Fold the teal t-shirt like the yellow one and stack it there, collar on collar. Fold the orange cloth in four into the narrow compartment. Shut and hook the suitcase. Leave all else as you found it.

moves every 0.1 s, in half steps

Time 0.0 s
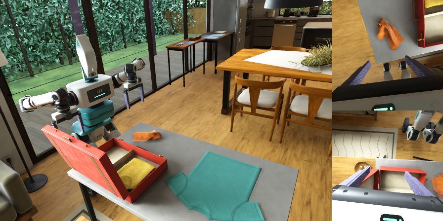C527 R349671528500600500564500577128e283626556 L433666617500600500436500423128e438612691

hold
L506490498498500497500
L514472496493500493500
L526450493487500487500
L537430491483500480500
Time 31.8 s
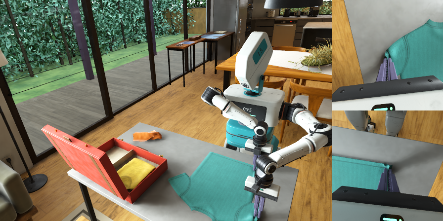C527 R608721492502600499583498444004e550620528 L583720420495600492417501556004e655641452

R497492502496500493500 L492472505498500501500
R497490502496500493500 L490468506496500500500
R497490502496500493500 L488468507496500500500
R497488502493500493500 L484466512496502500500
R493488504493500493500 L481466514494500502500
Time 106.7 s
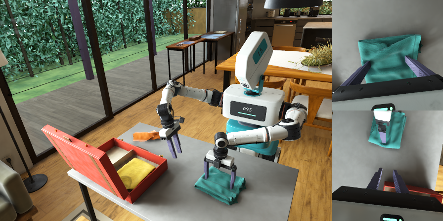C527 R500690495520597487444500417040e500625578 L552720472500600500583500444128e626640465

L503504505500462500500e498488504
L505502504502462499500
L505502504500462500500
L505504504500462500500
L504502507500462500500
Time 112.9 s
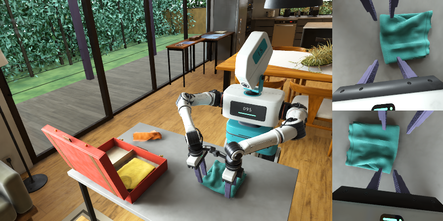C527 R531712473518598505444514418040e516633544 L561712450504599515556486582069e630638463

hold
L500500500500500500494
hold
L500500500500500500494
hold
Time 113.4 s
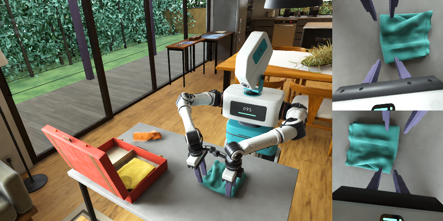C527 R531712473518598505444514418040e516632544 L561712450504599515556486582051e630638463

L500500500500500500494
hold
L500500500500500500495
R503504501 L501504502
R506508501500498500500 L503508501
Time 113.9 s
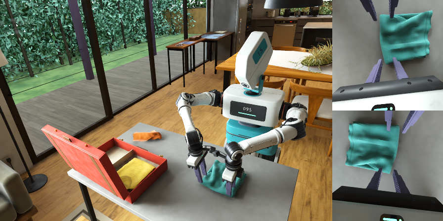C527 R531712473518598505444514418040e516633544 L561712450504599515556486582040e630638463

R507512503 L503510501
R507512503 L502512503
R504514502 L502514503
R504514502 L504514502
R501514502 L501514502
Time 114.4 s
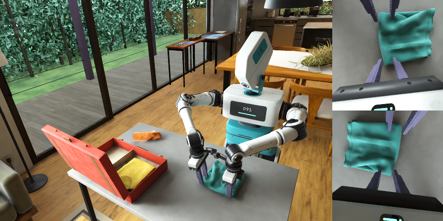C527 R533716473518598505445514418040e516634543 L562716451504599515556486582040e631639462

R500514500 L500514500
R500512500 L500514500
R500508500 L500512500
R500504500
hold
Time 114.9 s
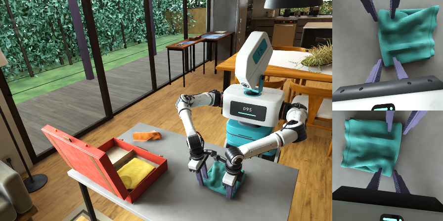C527 R533719474518598505445514418040e515635543 L562719451504599515556486582040e631641462

hold
R500502500
L500502500
R500504500 L500504500
L500504500
R500504500 L500504500
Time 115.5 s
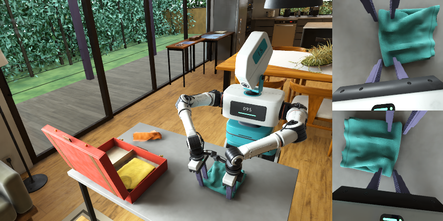C527 R533719474518598505445514418040e515635543 L562719451504599515556486582040e631641462

L500504500
R500502500 L500504500
R502502499 L500504500
R502504499
L498504501
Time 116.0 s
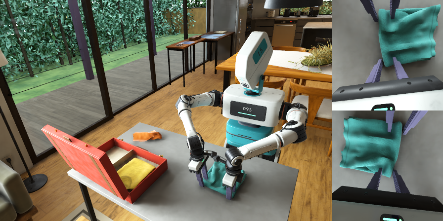C527 R533720473518598505445514418040e515636543 L562720451504599515556486582040e631642461

R500502500
R500502500 L500504500
R500504500
L500504500
hold
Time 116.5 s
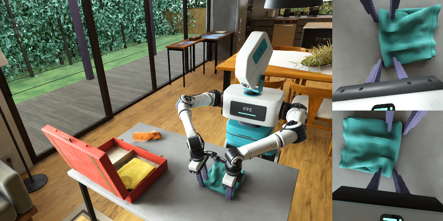C527 R533720473518598505445514418040e515636543 L562720451504599515556485582040e630642462

R500502500
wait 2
R500502500500500500497 L500504500498500501497
R500502500498500501496 L500504500498500501496
hold
R500502500500500500500
R500502500502500499497 L499504498500500500497
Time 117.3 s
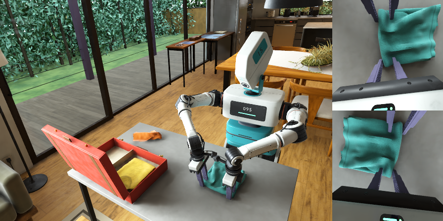C527 R533720474518598504444513418036e515636543 L562720451504599514556486582036e631642461

hold
R499504498500500500497 L500504500500500500497
hold
R499504498498500501497 L499506498500500500497
L499504498
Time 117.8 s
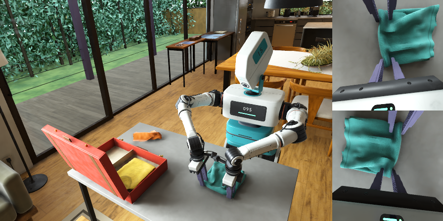C527 R533721474518598504445514418029e515636543 L562720451504599515556485581028e630642462

R500504500500500500497 L499504498498500501497
hold
R500504500500500500497 L499504498500500500497
hold
R499506498500500500497 L500506500500500500497
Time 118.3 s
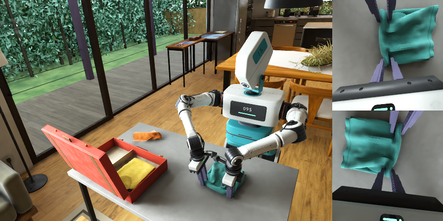C527 R533720474518598504445514418024e515636543 L562720451504599515556486581024e630642462

hold
R497504499501500502497 L501504497500500500497
hold
R499506498498500501497 L499506498500500500497
hold
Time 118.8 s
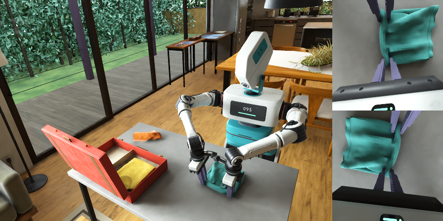C527 R533720474518598504444514418017e515636543 L562720451504599515556485581017e630642462

R500504500500500500497 L500506500498500501497
hold
R500506500500500500497 L501506497500500500497
hold
hold
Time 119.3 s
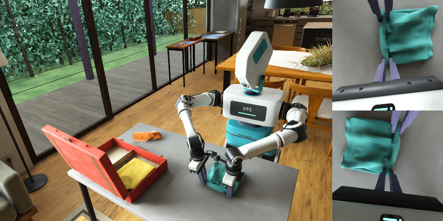C527 R533720474518598504444513418013e515636543 L562720451504599515556486581014e631642461

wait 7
R498508501
hold
R500506500
hold
hold
hold
R498506501501500502495 L501506497499498498495
hold
hold
R500506500 L499504498
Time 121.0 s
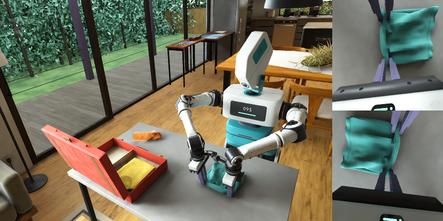C527 R533720474517598504444513418013e515636543 L562720451504599515556486582014e630642462

R500502500502500499500 L499502498
R500496500502500499497 L501498497498500501497
R501486502 L502486499
R501476502 L501476502
R501466502499500503497 L502466503498500501500
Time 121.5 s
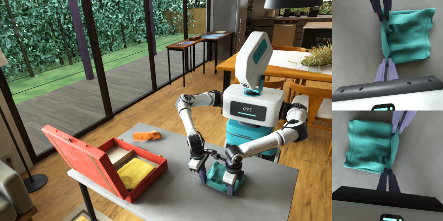C527 R533717474518598505444514418007e515634544 L562717451504599514556486582008e631640461

R502456503 L504456507497500502497
R504448507497500502500 L508450509497500502500
R506444510495500503500 L509444511497500502500
R507440512 L510438515497500502500
R509436514497500502500 L513434518497500502500
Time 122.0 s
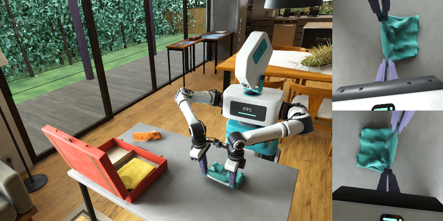C527 R535703476515599502444510418006e515626548 L564702454501599511556490582008e637630461

R512434516497500502500 L516434521497500502500
R514432519497500502500e505458527 L517434523497500502500
R516432521497500502500e506456529 L518434524497500502500
R518434524497500502500 L520434528497500502500
R519438526 L520438528497500502500
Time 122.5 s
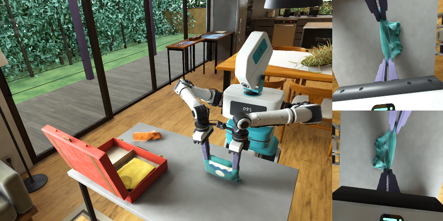C527 R539684481513599498444505417006e515615557 L569684461499600507556495583007e644619463

R516444525498500501500 L517442527497500502500
R517444523498500504500 L518444524497500502500
R517444523498500504500 L517446523497500502500
R517444523497500502500 L514446522497500502500
R514446519497500502500 L512444519
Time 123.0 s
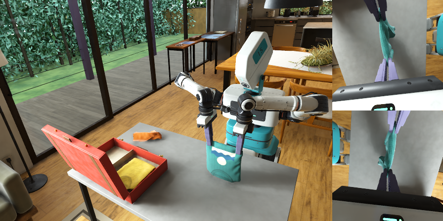C527 R543668488510599495444501417006e516608564 L573668467496600503556500583007e650611466

R510444515497500502500e514474519 L510444515497500502500
R507444507497500502500e517474515 L506446510497500502500
R505444504497500502500 L504444507497500502500
R501446502497500502500 L501444502497500502500
R500450500497500502500 L500450500497500502500
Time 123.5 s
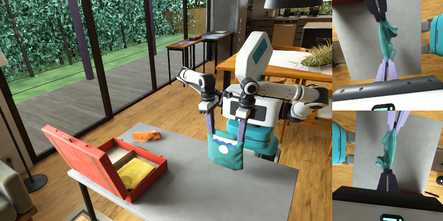C527 R545652490508599491443497418006e520601567 L575652470494600500556503583007e651604471

R500456500497500502500 L500456500497500502500
R500466500495498503500 L500466500495500503500
R500476500 L498476501
R499488498499500503500 L500488500498500501500
hold
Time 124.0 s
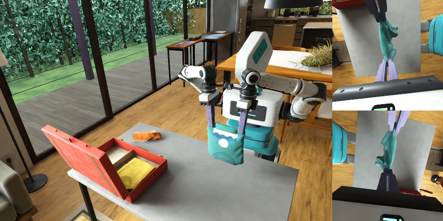C527 R545644490506599488444494417006e523599568 L575644470492600497556507583007e651601474

R500500500
hold
hold
hold
hold
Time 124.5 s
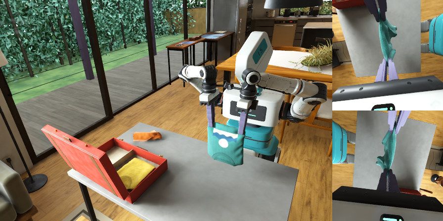C527 R545644490506599489444494417006e523599568 L575644470492600497556507583007e651601474

hold
hold
hold
L500500500498500501500
hold
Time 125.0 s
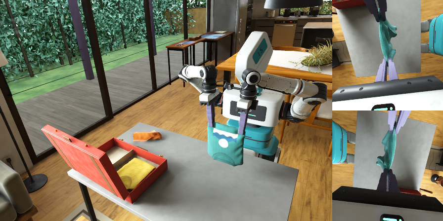C527 R545644490506599489444494417006e523599568 L575644470492600497556507583007e651601474

hold
hold
hold
hold
hold
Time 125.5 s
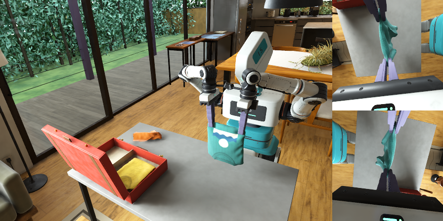C527 R545644490506599489444494417006e523599568 L575644470492600497556507583007e651601474

hold
hold
hold
hold
hold
hold
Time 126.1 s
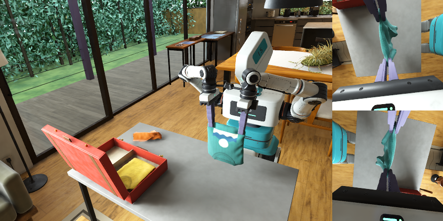C527 R545644490506599489444494417006e523599568 L575644470492600497556507583007e651601474

B499500501
B496500505
B491500513
B485500521
R503498501498500501500 B479499529
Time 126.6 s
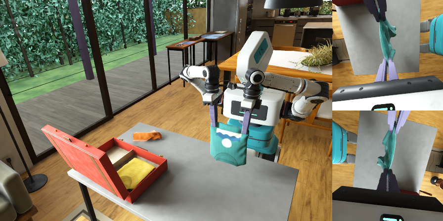C527 R550644490506599489447494415006e525599567 L581644471492600496553507585007e657601478

B474499537
R502498499 B469499544
L502498499 B465499550
R503500501 B460498556
B456497562
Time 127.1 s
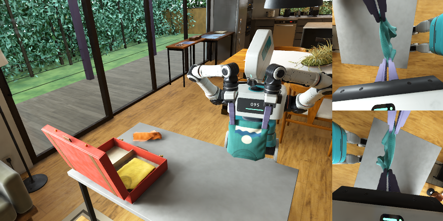C527 R575644493508599490463493407006e536599565 L608644480493600495537507593007e682601500

B453497567
L501500502 B450497571
B448496574
L501498502 B446496577
B444496579
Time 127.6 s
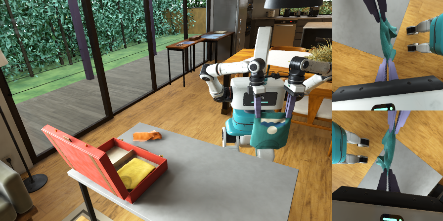C527 R611644507510599492490493401006e554599565 L647644504494600493510507599007e712601544

B443496580
B443496581
R500500500 B444496581
L500500500502498499500 B445495579
B446496577
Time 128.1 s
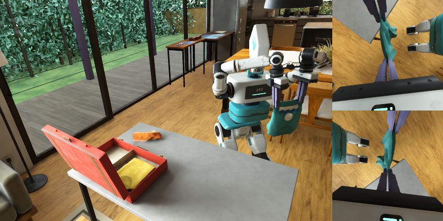C527 R645644534512599496521493402006e574599572 L680644542497600492479507597007e730601600

B448496574
B450497570
L499500498 B454497566
B457498561
R499500498 B461498555
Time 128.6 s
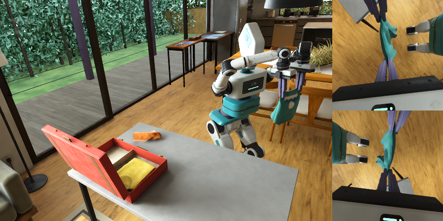C527 R666644565513599499546493411006e587599582 L698644581499600492453507588007e731601650

B466498549
L499500498 B471499542
R498500497 B475499535
B480500528
L497500499 B486500520
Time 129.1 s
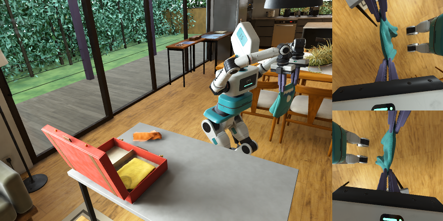C527 R674644584513599501559493420006e594599589 L703644606500600492440507580007e725601679

R499502498502500499500 L499500498500500500500 B492500512
hold
L499500498 B500500497
B500500492
B500500488
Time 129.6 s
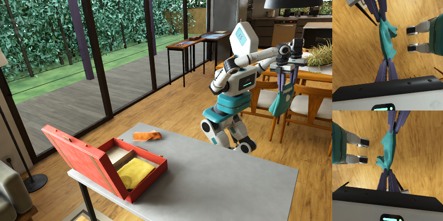C527 R674644586514599502560493420006e593599590 L703644608500600492440507580007e724601681

L500500500 B500500484
B500500480
L499500498500500500500 B500500475
B500500471
R499498498 B499500466
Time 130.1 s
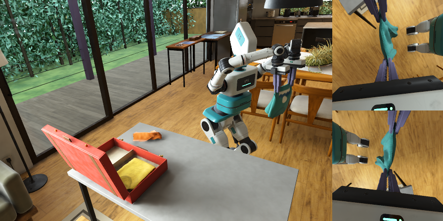C527 R665644582514599501553493415006e585599593 L695644601500600492447507584007e723601673

B499500462
R498500501 B500500458
B501500454
B500500450
B500500447
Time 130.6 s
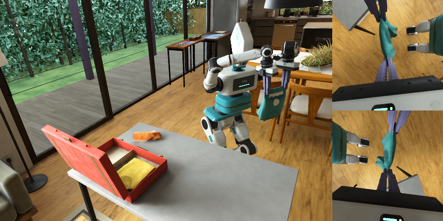C527 R646644577514599498538493408006e569599601 L679644590498600492462507592007e718601656

L498500501 B500500444
B500500440
R499500498 L499500498500502500500 B500500436
B500500434
B500500431
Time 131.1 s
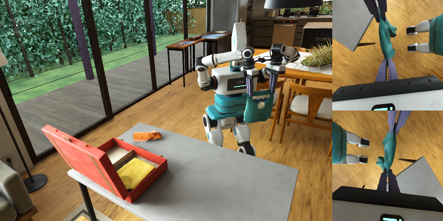C527 R618644575513599495515493401006e549599616 L654644580497600492485507599007e707601635

B500500428
B500500426
B500500424
R498500501501502502500 B500500422
B500500420
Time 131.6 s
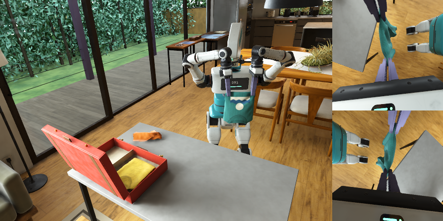C527 R585644581511599492486494401006e531599641 L621644576495600494514507599007e688601613

B500500419
B500500418
B500500417
B500500416
B500500415
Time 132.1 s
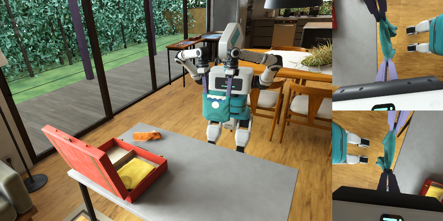C527 R552644599507599489455494411006e520599672 L585644582493600496545507589007e660601596

B500500415
B500500415
B500500416
B500500416
B500500417
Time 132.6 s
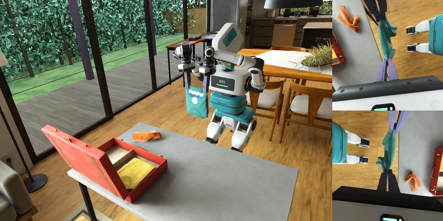C527 R527644627504599487428494430006e520599707 L552644601492600498571507570007e627601590

B500500417
B500500419
B500500420
B500500422
B500500424
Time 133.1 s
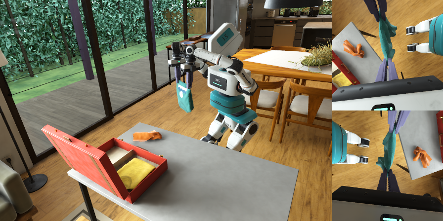C527 R512644660499599487410494456006e530599738 L528644627492600501589507544007e596601593

B500500427
B500500429
B500500431
B500500434
R502498499 B500500437
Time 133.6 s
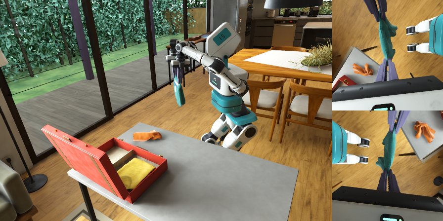C527 R508644691496599487402494482006e547599761 L514644655492600503598507519007e571601604

B500500440
B500500443
B500500447
B500500451
R499500498 B500500454
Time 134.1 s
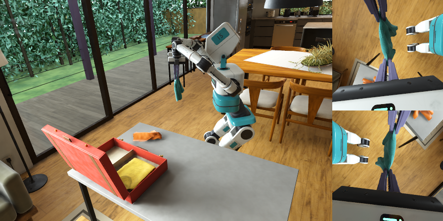C527 R511644716493599489400494503006e564599776 L509644680493600505600507497007e554601617

L502500499 B500500458
B500500462
R500500500500500500504 B500500467
B500500471
L499500498 B500500475
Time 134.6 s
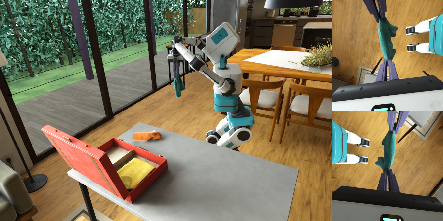C527 R515644731492599490402494517006e577599783 L509644696494600506598507483007e544601628

B500500480
B500500485
R499500498 B500500489
B500500493
hold
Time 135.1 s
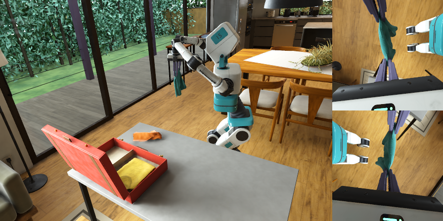C527 R518644737491599490403494523006e582599786 L510644702494600506597507478007e541601632

B503500504
B507500512
B512500521
R499500498500500500500 L498500497 B516500529
B521501536
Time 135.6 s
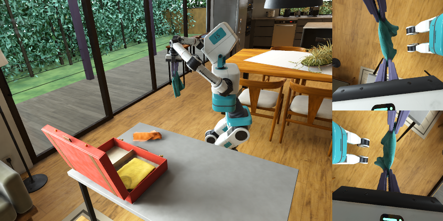C527 R510644732492599490402494517006e571599784 L505644696494600506598507483007e540601628

R499500498 L499500498500500500500 B525501543
B529501550
B532502556
R499500498 B535502561
L501500497 B538502566
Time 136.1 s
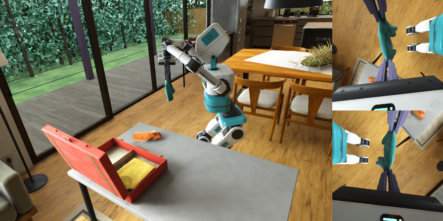C527 R488644710494599488400493497006e537599774 L489644674493600504600507503007e537601615

B540503571
B542503574
R501500497 L501500497500498500500 B544503577
B545503579
R500500500500498500500 B546504580
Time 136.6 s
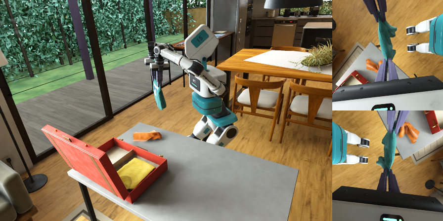C527 R464644672498599487405494469006e493599747 L476644638492600502594507532007e539601595

R502500499 B546504581
B546503581
B545503579
R500500500498500501500 B544503577
B542503574
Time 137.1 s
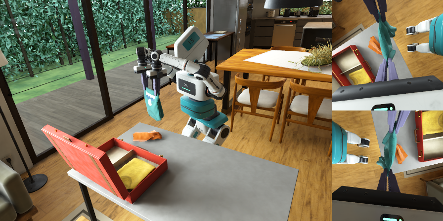C527 R452644626502599487420493441006e457599707 L474644597491600499580507560007e547601575

B540503570
B538503566
B535502561
L500500500 B531501555
R499498503 B528501549
